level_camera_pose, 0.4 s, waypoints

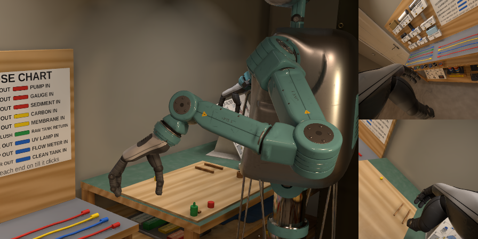R 220 374 1893, 0 100 0, -80 0 60, 40, tips 15 19 125, 24 75 125, 6 75 126. L -81 381 1006, 0 100 0, 100 0 8, 77, tips 15 -1 124, 24 -93 126, 7 -93 126. Base. Camera 658, 1 21 98, 100 -3 0
R555594723500600500420500560040t500500500i500500500m500500500 L480595502500600500600500508077t500500500i500500500m500500500 B500500500

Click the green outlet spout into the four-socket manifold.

R555595723500600500419500559040 L480595502500600499600500508077i500499500
